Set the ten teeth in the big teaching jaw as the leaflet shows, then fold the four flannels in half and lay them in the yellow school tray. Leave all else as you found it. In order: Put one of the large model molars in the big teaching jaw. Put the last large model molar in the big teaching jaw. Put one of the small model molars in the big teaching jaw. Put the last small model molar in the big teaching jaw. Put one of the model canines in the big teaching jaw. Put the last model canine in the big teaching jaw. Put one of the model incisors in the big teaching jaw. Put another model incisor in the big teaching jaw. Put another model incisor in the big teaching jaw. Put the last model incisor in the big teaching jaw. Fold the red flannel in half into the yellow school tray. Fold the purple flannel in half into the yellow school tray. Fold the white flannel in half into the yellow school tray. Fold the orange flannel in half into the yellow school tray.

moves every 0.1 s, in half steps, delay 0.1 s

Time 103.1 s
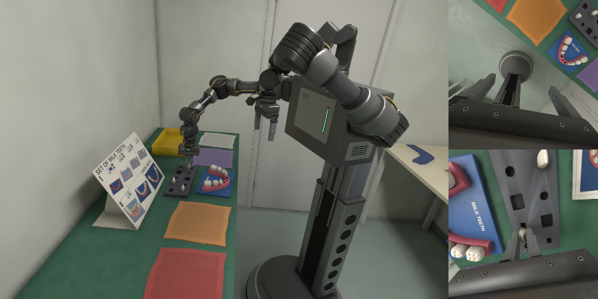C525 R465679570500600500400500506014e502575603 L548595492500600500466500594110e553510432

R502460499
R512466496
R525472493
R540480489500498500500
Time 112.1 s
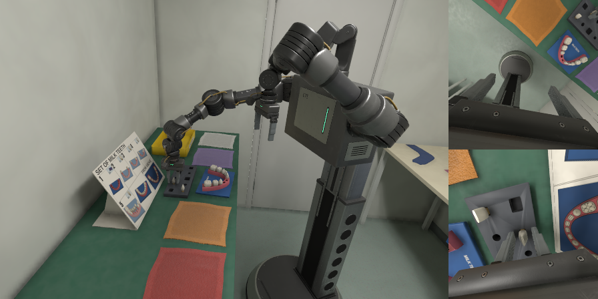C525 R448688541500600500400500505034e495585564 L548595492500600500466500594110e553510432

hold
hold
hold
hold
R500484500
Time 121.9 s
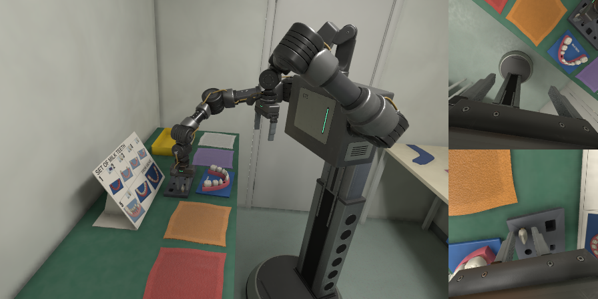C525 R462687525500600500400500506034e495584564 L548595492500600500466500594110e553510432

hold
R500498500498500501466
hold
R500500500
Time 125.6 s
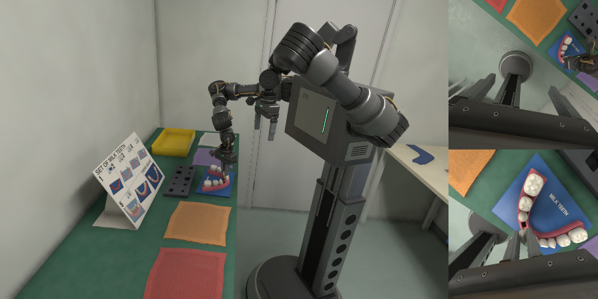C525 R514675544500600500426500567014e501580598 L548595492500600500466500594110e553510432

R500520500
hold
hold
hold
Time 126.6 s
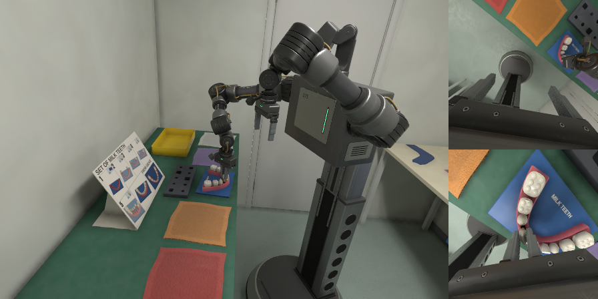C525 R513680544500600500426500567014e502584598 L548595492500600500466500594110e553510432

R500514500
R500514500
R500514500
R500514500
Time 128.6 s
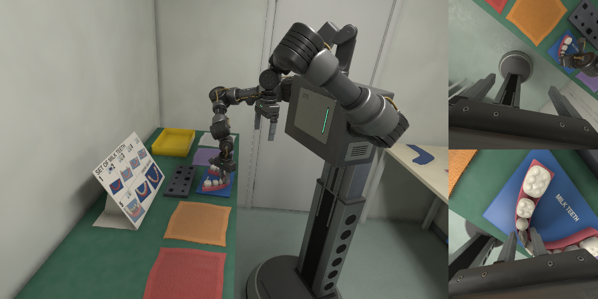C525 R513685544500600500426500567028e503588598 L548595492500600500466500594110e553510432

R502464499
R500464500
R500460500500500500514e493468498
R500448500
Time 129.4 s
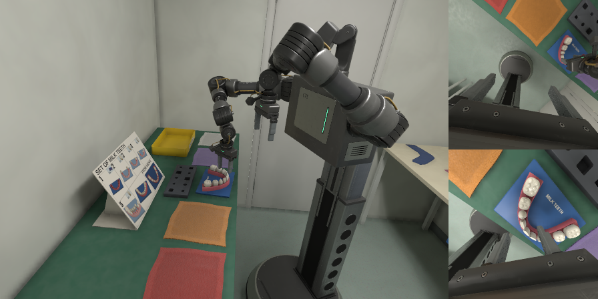C525 R513667544500600499426500567063e500575598 L548595492500600500466500594110e553510432

R500446500e495440494
R501468502e496460495
hold
R502500499500500500500
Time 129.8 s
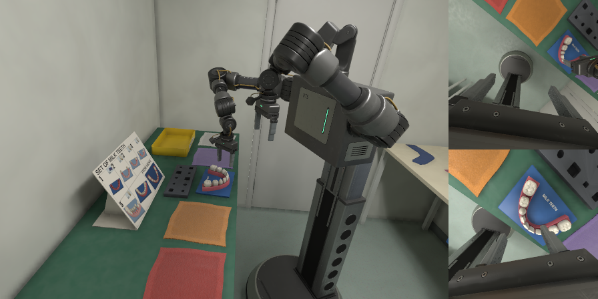C525 R513658545500600500426500567069e499564597 L548595492500600500466500594110e553510432

hold
R499500498
R500500500
L500500500500498500500
L500500500500486500500e508486501
L499502498500472500500e513482503
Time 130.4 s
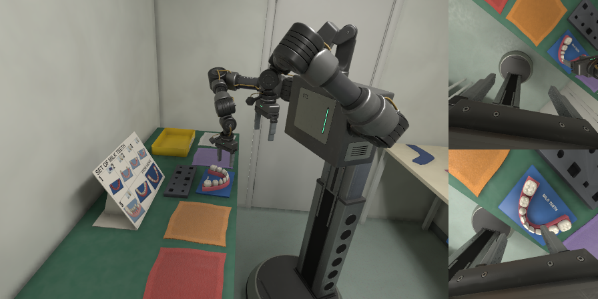C525 R513658544500600500426500567069e499563597 L548595492500600500466500594110e553510432

L497502497500460500500
L496504495500458500500
L495504494500456500500
L491506492500458500500
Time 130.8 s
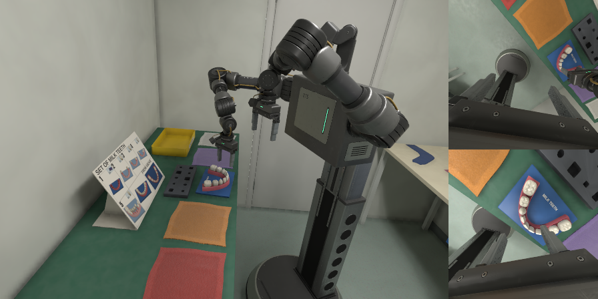C525 R513658545500600500426500567069e499564597 L547596492500600500446500584110e554509432

L490508490500458500500
L488510489500458500496
L488512489500458500500
L487512487500458500495
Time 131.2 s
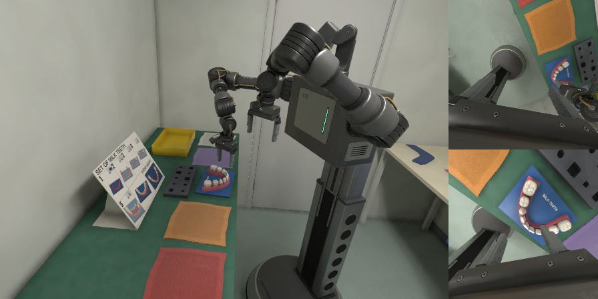C525 R513658544500600500426500567069e499564597 L545597490500600500425500566110e553511430

L484514487500458500500
L483514485500458500500
L483516485500458500500e502496493
L482516484500458500496e508488494
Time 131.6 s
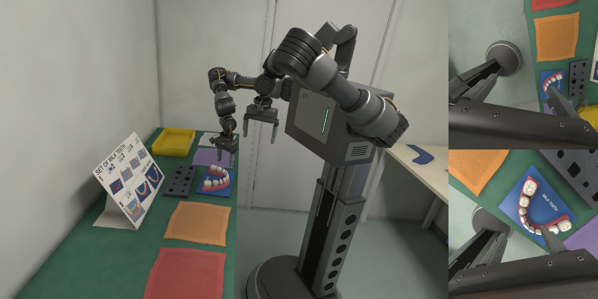C525 R513658544500600500426500567069e499564597 L543600488500600500410500543105e551514428

L481516482500458503500
L479518481500458500500
L478518479500456500500
L475520479500456500496
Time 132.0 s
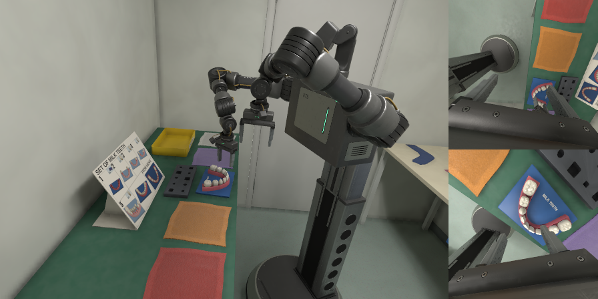C525 R513658545500600500426500567069e499563597 L539603484500600500401500516101e552513427

L475520479498458501500
L477522478500458500500
L478522479500458500500
L474522477501458502495
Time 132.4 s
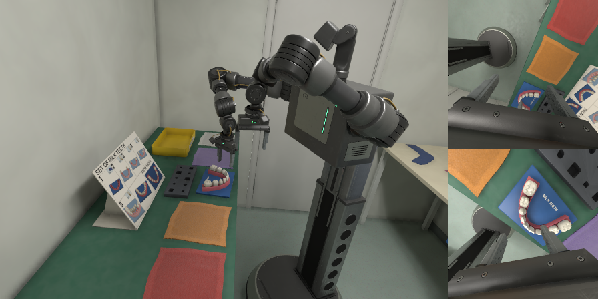C525 R513658544500600500426500567069e499563597 L534607480500600500401500488097e550518424

L474522477500458500500
L473522476500458500500
L474522477500458500500
L473524476498458501495
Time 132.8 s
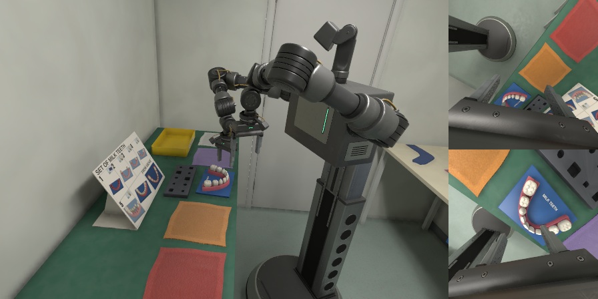C525 R513658544500600500426500567069e499563597 L529611476500600500408501461092e548522420

R502496493500498500500 L473524476498458501500
R503494485 L473524476500458500500
R503490475500496500500 L473522476500458500500e497514487
R503490472500496500500 L474524474500458500496e501502494
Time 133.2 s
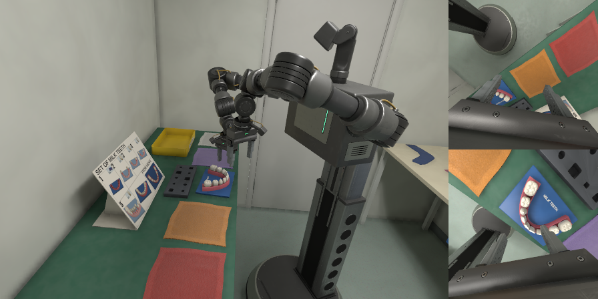C525 R514658543500600500425500566069e498563596 L524616472500600500422500437087e546527418

R503488469500494500500 L473524476498458501500e502498496
R503488469 L474522477501458502500e498510491
R504486466500494500500 L474522477501458502500
R504486463500494500500 L473522476500458500495
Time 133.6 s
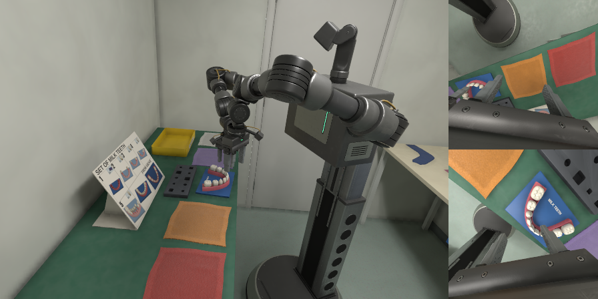C525 R514656538500600500423500564069e496562590 L519620467500600500443500418083e546528416

R503484459500494500500 L473524473500458500500
R503484459500494500500 L474524477500458500500
R505482458500494500500e491474451 L475522479498458501500
R506482457500492500497e493462441 L476520480498458501496
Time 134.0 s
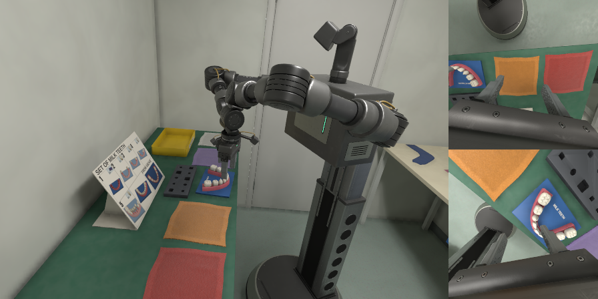C525 R515653530500600500421500561069e494560582 L514625462500600500468500405078e545533414

R506482457500492500497e494462445 L475520479500458500500
R505484455500492500500 L477520478500458500500
R504482453500494500500 L477520478500458500500
R505482455500494500500 L479518481498458501496
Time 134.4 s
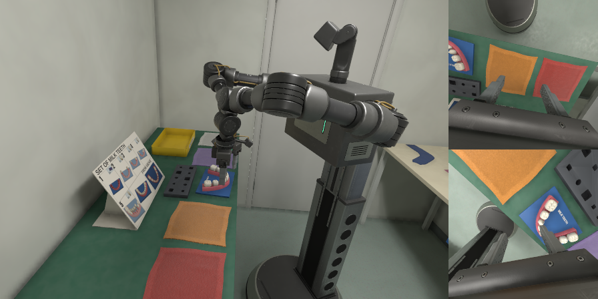C525 R516650522500600500418500557066e493554572 L509629458500600500495500400074e544538413

R505482455500494500500 L479518484500458500500
R506482454500492500500 L480518485500458500500
R505482455500492500500 L481516482500458500500
R505482455500492500500 L483516483498458501500e499510498
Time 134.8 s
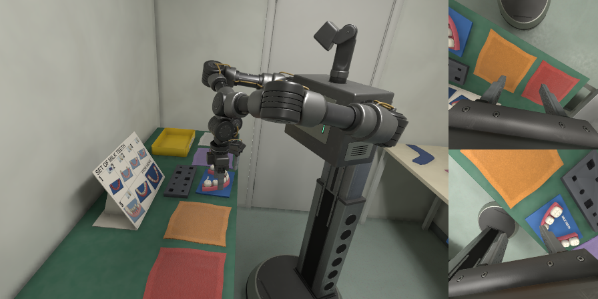C525 R516646513500600500415500553066e493551563 L505632455501600500523500403070e543542412

R505484458500494500500 L483514485498458501500e500504500
R505484458500494500500 L484512487500458500496
R504484461500494500500 L486510489500458500500
R504484461500494500500 L488510489500458500500
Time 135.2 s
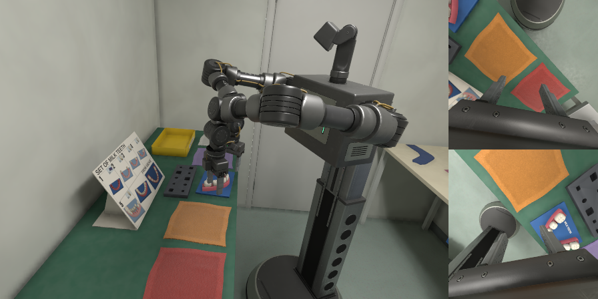C525 R517643505500600500413500549066e494549555 L502635452500600500549500413070e542544412

R505486462500494500500 L490510490500458500500e498504501
R504486463500494500500 L491508492500458500500e500496503
R505486468500494500500 L492506493498458501500e500498503
R503488472 L495506497500458500500e499508498
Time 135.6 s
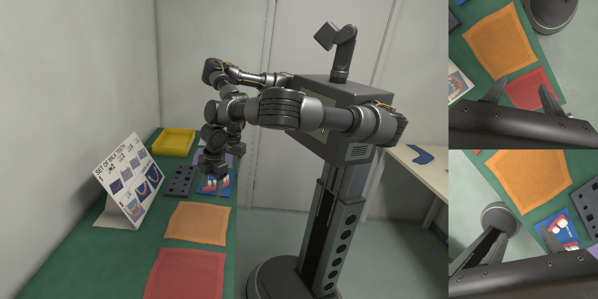C525 R518640498500600501411500546066e495547548 L500637450501600500571500430066e542546412

R503490475498496501500 L497504497500458500500
R502492478500496500500 L497502497500460500500
R502494486 L497502497500472500500
L499500498
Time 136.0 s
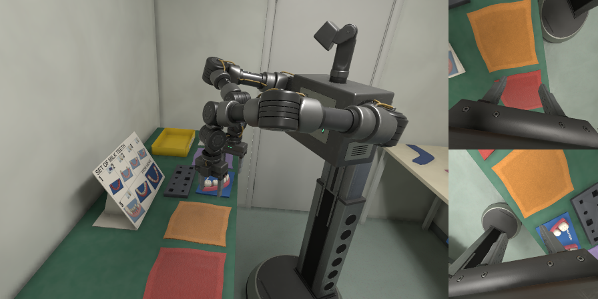C525 R519638493500600500410500543066e496545543 L499638449500600500588500452066e542547411

hold
R500500500
hold
hold
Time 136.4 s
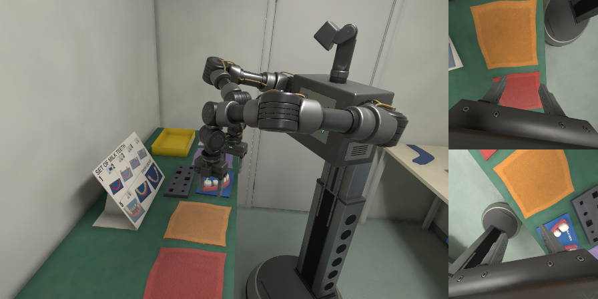C525 R519638492500600501410500543066e496545543 L499638449501600500590500457066e542548411

hold
B506500506
B517500517
B531501530
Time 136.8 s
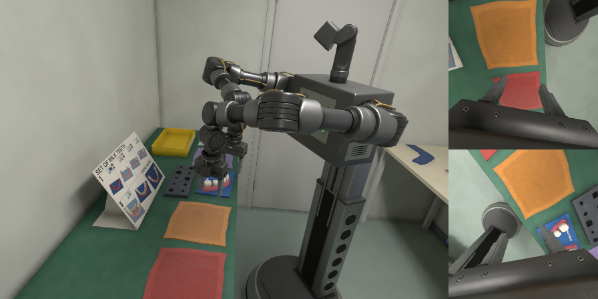C525 R518638491500600500409500542066e496545542 L498638448500600500591500458066e542548411

L494506492 B542502541
R492506491 B552502550
L495506491 B558503555
B562503559
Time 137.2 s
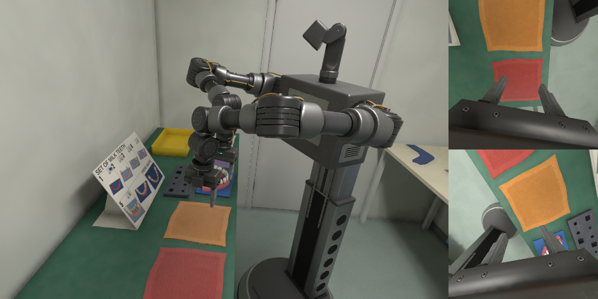C525 R506638474500600500405500532066e478545521 L491638429500600500595500468066e538548396

B561503560
B557503555
B551503550
B542502540
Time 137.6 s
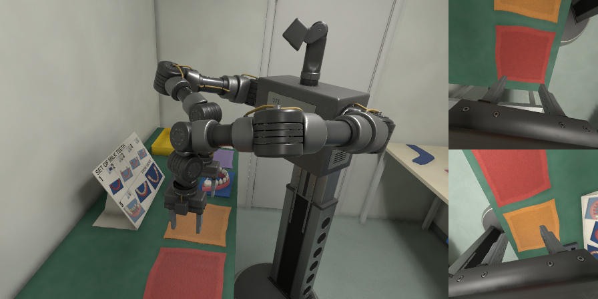C525 R490638443500600501401500516066e455545485 L483638396501600500599499484066e535548372

B530501527
B517501515
R503494510 L503494510
L503494510
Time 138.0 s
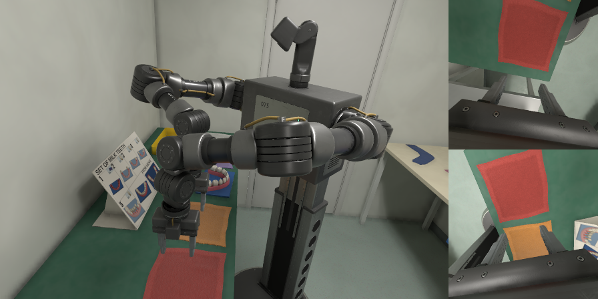C525 R484638425500600501400500507066e445545465 L481639378501600501600499493066e535548359

L502496506498500501500
hold
hold
hold
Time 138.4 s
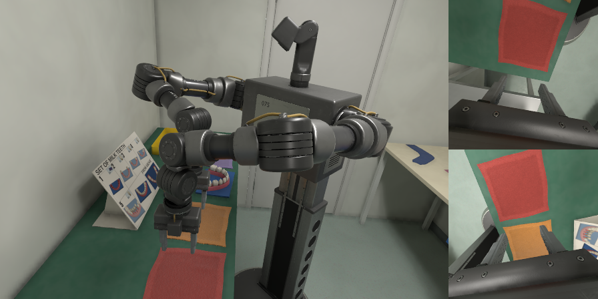C525 R484637427500600500400500507066e445545465 L481638379500600500600500493066e535548360

hold
hold
hold
R500508500e500508500 L500508500e500508500
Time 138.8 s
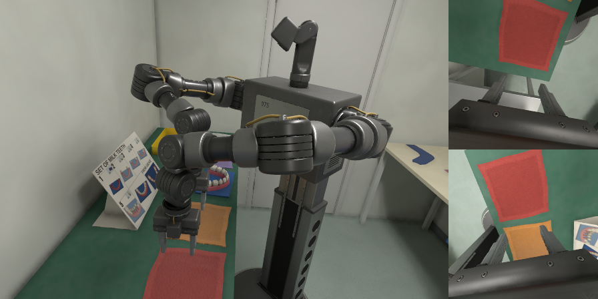C525 R484638426500600501400500507066e445545465 L481638379500600500600500493066e535548359

R499524498e500524500 L499524498e500524500
R499542498e500542500 L499542498e500542500
R500554500e499554498 L500554500e500552500
R500558500e500556497 L501558502e500554500
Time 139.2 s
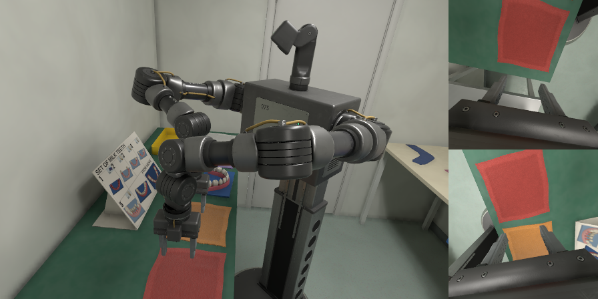C525 R484642426500600501400500507066e445549465 L481642379500600500600500493066e535552359

R501554502e499552498 L501554502e500552500
R501548502e500548500 L500548500e500548500
R501546502e500546500 L500546500e500546500
R500544500e500544500 L500544500e500546500
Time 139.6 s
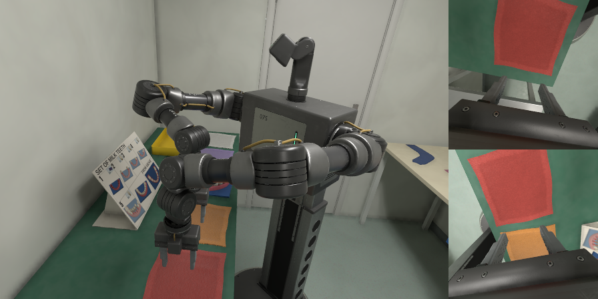C525 R484652426500600501400500507066e445559465 L481652379500600500600500493066e535562359

R500544500e500544500 L500544500e500546500
R500540500e500542500 L500542500e502542499
R500532500e501534502 L502532499e503534500
Re500518503 Le503518500
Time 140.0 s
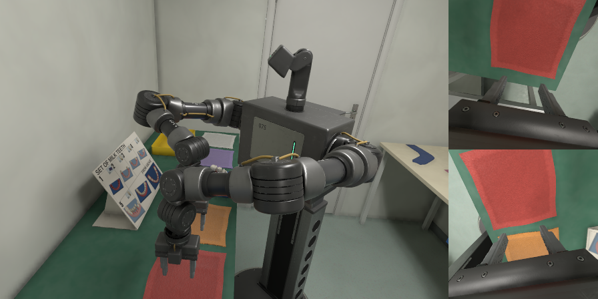C525 R484661426500600501400500507066e445568465 L481661379500600500600500493066e535571359

hold
hold
hold
hold
